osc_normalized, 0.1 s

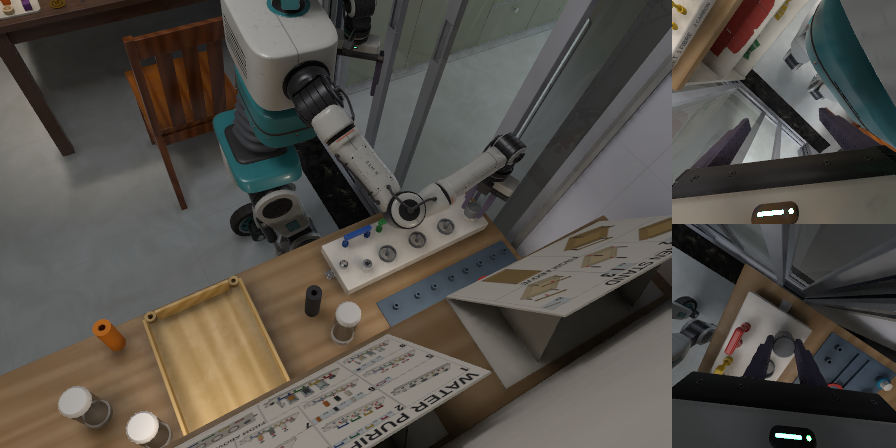R 456 -468 81, 0 -1 -100, 47 -88 1, 39. L 241 -39 228, 0 0 -100, -84 54 -1, 128. Base. Camera -299 -944 1164, 28 45 -85, 91 -41 9

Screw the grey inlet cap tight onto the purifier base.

[0.000, 0.000, 0.000, 0.000, 0.000, 0.000, 0.23, 0.000, 0.000, 0.000, 0.000, 0.000, 0.000, -1.00, 0.000, 0.000, 0.000]
